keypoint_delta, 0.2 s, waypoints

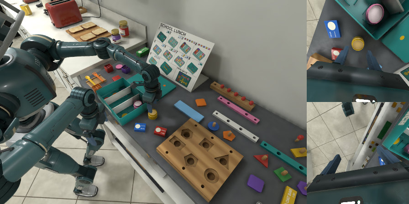R -249 601 387, 0 100 1, 19 0 98, 110. L -25 642 554, 0 100 0, 38 0 92, 54. Base. Camera 730, -3 74 67, 100 3 0

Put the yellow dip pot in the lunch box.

R500499500501501501500500501 L499547502505500509496500489 B500500500
